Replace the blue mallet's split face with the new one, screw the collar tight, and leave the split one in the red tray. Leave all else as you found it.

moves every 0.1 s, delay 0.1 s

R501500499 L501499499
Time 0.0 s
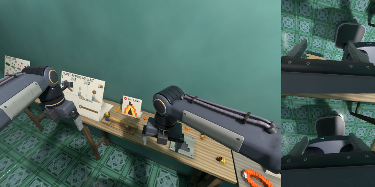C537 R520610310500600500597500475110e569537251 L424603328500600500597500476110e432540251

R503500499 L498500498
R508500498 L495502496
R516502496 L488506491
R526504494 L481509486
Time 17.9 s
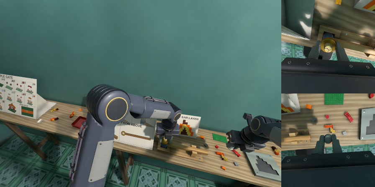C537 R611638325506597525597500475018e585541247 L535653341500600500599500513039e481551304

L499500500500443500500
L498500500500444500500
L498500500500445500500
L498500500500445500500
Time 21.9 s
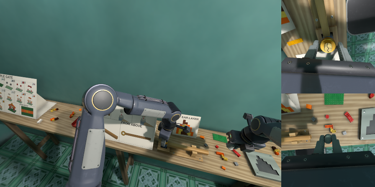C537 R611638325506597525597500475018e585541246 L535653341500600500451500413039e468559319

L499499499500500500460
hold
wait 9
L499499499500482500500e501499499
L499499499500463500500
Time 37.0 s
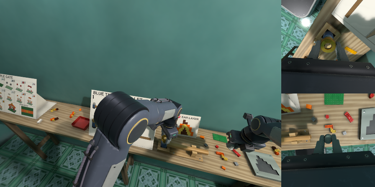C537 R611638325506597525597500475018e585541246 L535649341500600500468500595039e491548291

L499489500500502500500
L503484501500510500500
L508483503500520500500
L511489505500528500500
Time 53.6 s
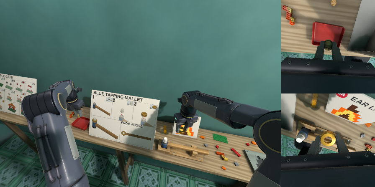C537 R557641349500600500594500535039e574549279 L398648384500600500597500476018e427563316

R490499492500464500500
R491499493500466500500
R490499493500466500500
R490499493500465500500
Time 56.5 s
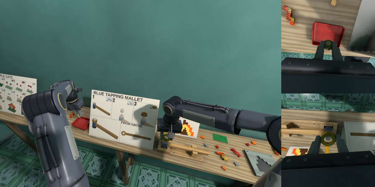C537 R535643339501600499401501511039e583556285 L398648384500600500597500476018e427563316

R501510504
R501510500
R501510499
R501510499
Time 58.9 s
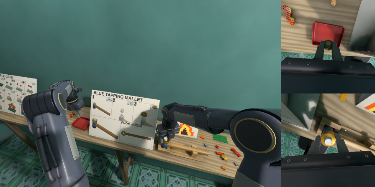C537 R536653341500600500600500504039e559548282 L398648384500600500597500476018e427563316

R501501499500556500500
R501501499500558500500
R501501499501557500500
R501501499501556500500
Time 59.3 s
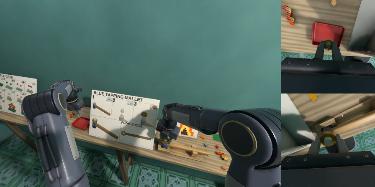C537 R536653341500600500563500422039e551547280 L398648384500600500597500476018e427563316

R501501499500557500500
R501501499500558500500
R501501499500555500500
R501501499501548500500
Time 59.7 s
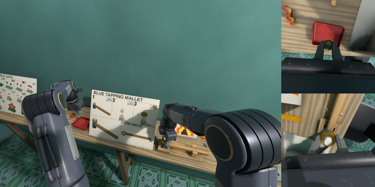C537 R536653341500600500495500400039e542547278 L398648384500600500597500476018e427563316

R501501499501538500500
R501501499500522500500
R501500499500508500500
hold
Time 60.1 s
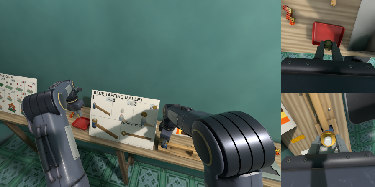C537 R536653341500600500452500412039e538548278 L398648384500600500597500476018e427563316

hold
R501501499500500500511
hold
hold
hold
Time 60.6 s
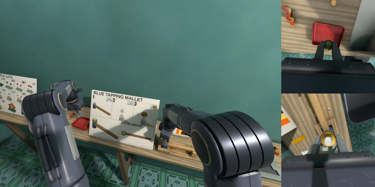C537 R536653341500600500451500413050e538548278 L398648384500600500597500476018e427563316

hold
hold
R500499499500492500500
R500499499500479500500
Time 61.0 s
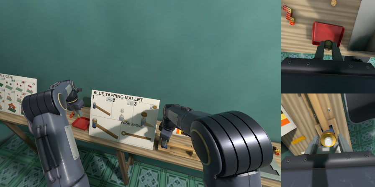C537 R536653341500600500455500411050e539548278 L398648384500600500597500476018e427563316

R501499499501464500500
R501499499501453500500
R501499498500446500500
R500499499500444500500
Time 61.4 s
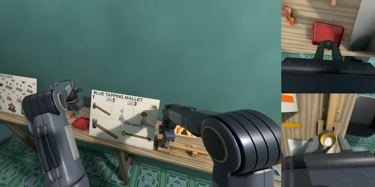C537 R536653341500600500529500404050e546547279 L398648384500600500597500476018e427563316

R500500499500445500500
R500499499500445500500
R501499499500443500500
R501499499500444500500
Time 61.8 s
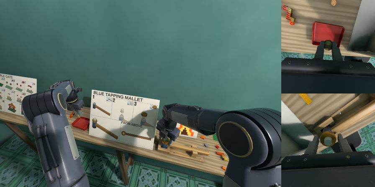C537 R536653341500600500591500458050e555548281 L398648384500600500597500476018e427563316

R501500499500445500500
R500500499500445500500
R501499499500445500500
R501499499500445500500
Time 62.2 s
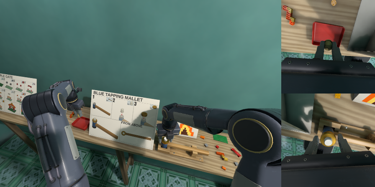C537 R536653341500600500592500539050e563549283 L398648384500600500597500476018e427563316

R501500499500445500500
R500500499500445500500
R500499498500445500500
R500499499500443500500
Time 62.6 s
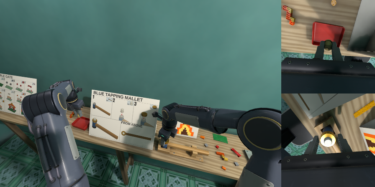C537 R535653341500600500544500590050e569552284 L398648384500600500597500476018e427563316

R501500499500444500500
R501500499500445500500
R501499498500445500500
R501499499500444500500
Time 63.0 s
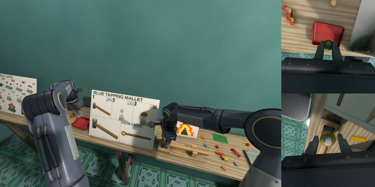C537 R535653341500600500463500593050e576555286 L398648384500600500597500476018e427563316

R501500499500444501500
R501500499500445501500
R500500499501448500500
R500499499501457500500
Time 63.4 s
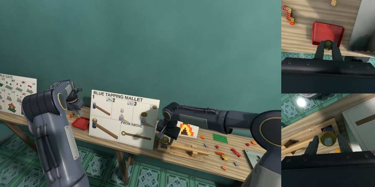C537 R535653341500600500404500529050e582559289 L398648384500600500597500476018e427563316

R501499499500471500500
R501499499500487500500
hold
hold
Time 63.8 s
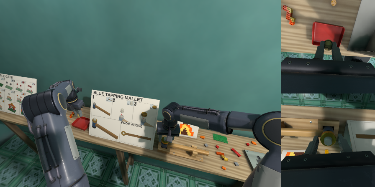C537 R535653341500600500401500511050e584560289 L398648384500600500597500476018e427563316

R501500499500500500460
R501500499500500500460
R500500499500501500460
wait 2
R501499499
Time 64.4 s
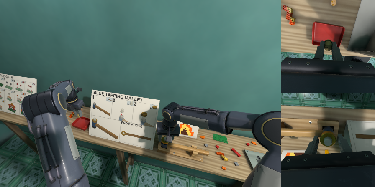C537 R535653341500600500401500511050e583560289 L398648384500600500597500476018e427563316

hold
hold
R501499499500500500460
R500499499500500500490
R500499499500507500490
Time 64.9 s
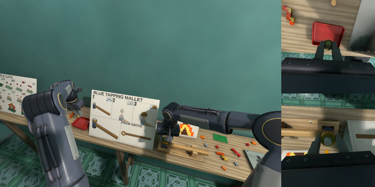C537 R535653341500600500401500511039e583560289 L398648384500600500597500476018e427563316

R500499499500521500490
R500500498500536500500
R500500498500547500500
R500500499500554500500
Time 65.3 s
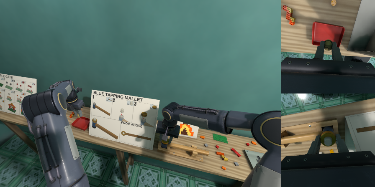C537 R535653341500600500412500548039e580557288 L398648384500600500597500476018e427563316

R500500499500556500500
R500500499500556500500
R500500499500557500500
R500500499500556500500
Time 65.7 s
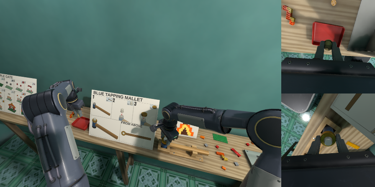C537 R535653341500600500486500599039e574554286 L398648384500600500597500476018e427563316

R500500499500556500500
R500500499500555500500
R500500499500556500500
R500500499500556500500
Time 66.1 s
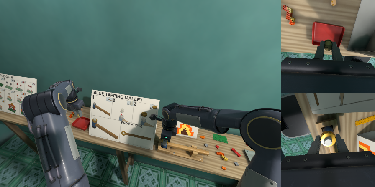C537 R535653341500600500556500583039e567551284 L398648384500600500597500476018e427563316

R500500499500556500500
R500500499500555500500
R500500499500555500500e479495496
R501500499500557500500
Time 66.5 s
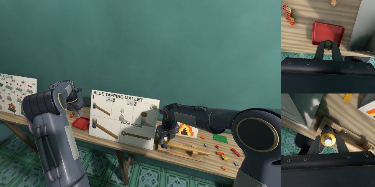C537 R535653341500600500600500504039e560549282 L398648384500600500597500476018e427563316

R501500499500556500500
R501500499500556500500
R501500499500555500500
R501500499500556500500
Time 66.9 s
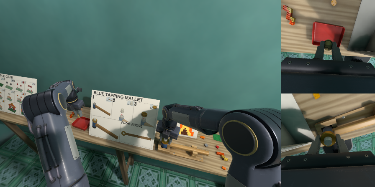C537 R535653341500600500577500437039e552548280 L398648384500600500597500476018e427563316

R501500499500557500500
R501500499500557500500
R501500499500556500500
R501500499500551500500
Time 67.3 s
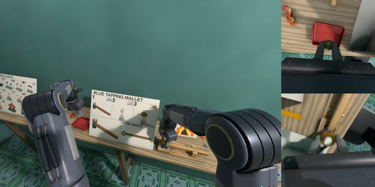C537 R535653341500600500494500400039e543548279 L398648384500600500597500476018e427563316

R501500499500543500500
R501500499500529499511
R501500499500513499500
hold
